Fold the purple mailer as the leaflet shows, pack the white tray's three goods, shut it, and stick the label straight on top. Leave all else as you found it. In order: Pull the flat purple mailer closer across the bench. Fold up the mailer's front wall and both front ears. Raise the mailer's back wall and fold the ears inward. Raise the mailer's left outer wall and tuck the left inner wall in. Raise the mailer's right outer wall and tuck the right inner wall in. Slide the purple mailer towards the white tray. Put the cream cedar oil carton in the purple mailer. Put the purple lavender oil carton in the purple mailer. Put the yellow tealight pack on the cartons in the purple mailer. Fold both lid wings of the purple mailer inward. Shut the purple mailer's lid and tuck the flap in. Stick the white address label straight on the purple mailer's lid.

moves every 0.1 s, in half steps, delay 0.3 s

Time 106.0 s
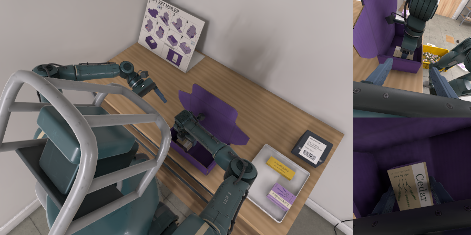C557 R509738374510599511574500433075e545670307 L475701393564550441432500427080e377650392

hold
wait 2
R500456500
R501414499500500500509
R510398493500496500500
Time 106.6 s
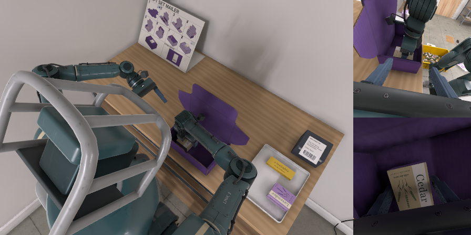C557 R509738374509599510574500433079e545670307 L475700393564550441432500427080e377650392

R519414483500492500500
R540442461500480500500e554462464
R564468439499470501500
R582486423497462500500
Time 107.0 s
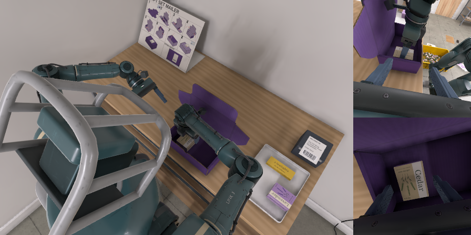C557 R510722373509599511575500434088e551662306 L475700393564550441432500427080e377650392

R588494415497460500500
R589498414499458501500
R589498414499458501500
R589498414500456500500e547480385
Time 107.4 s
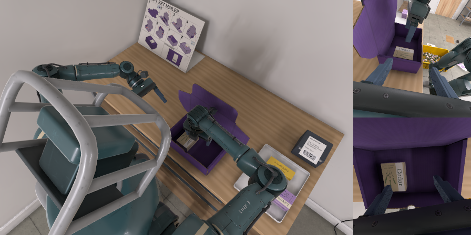C557 R526715357506599513590500456088e566658290 L475700393564550441432500427080e377650392

R589498414500456500500e537474383
R590498415499458501500
R592498417500458500500
R594498422500454500500
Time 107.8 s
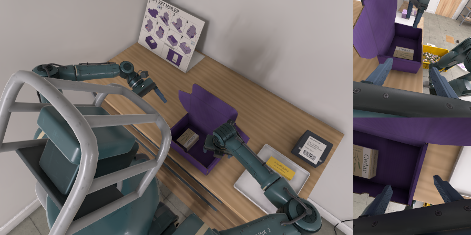C557 R542715342502599514598500482088e577654264 L475700393564550441432500427080e377650392

R597500428499452499500
R602502437499450499500
R608504443499448499500
R613506452500446500500
